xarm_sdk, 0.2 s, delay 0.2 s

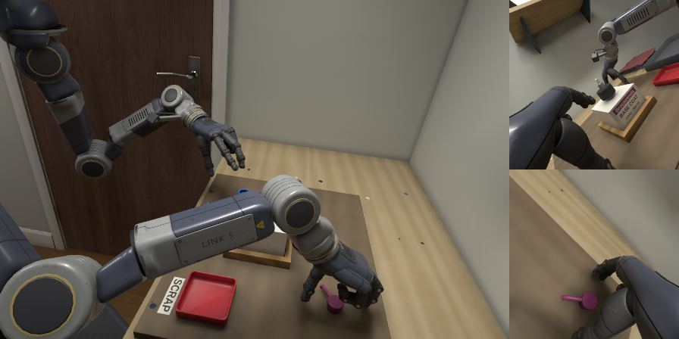R 709 -212 49, 0 0 -100, 100 -3 0, 91, tips 15 -6 124, 23 100 125, 6 100 125, -10 40 66, -22 39 60. L 504 96 125, 38 -43 -82, -54 62 -57, 96, tips 15 12 123, 24 -104 125, 6 -106 125, -10 -40 66, -21 -39 60. Base. Camera 500 -583 514, 10 86 -49, 99 -7 8
right.set_servo_cartesian([708.8, -211.8, 48.9, -180.0, -0.1, 88.1])
right.set_gripper_position(802)
right.move_thumb(15.0, -5.9, 124.4)
right.move_index(23.4, 99.8, 125.4)
right.move_middle(6.4, 99.7, 124.9)
right.move_ring(-9.8, 40.2, 66.2)
right.move_little(-21.5, 39.0, 59.7)
left.set_servo_cartesian([504.4, 95.9, 125.1, -145.1, 0.0, -139.0])
left.set_gripper_position(850)
left.move_thumb(15.2, 12.2, 123.0)
left.move_index(23.7, -103.6, 125.0)
left.move_middle(6.3, -106.5, 125.1)
left.move_ring(-10.0, -40.1, 66.5)
left.move_little(-21.0, -39.2, 59.7)
base.move(0.0, 0.0, 0.0)

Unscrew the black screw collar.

right.set_servo_cartesian([696.7, -193.5, 94.8, -179.9, -0.2, 79.3])
right.set_gripper_position(806)
right.move_thumb(15.2, -6.4, 124.3)
right.move_index(23.4, 99.9, 124.9)
right.move_middle(6.4, 100.0, 125.2)
right.move_ring(-9.8, 40.3, 65.5)
right.move_little(-21.5, 38.9, 59.6)
left.set_servo_cartesian([504.3, 96.0, 125.1, -145.1, 0.0, -139.0])
left.move_thumb(15.0, 12.0, 123.1)
left.move_index(23.6, -105.8, 124.0)
left.move_middle(6.2, -105.5, 124.9)
left.move_ring(-10.1, -40.2, 66.4)
left.move_little(-21.6, -39.2, 59.4)
base.move(-0.1, 0.1, 0.0)
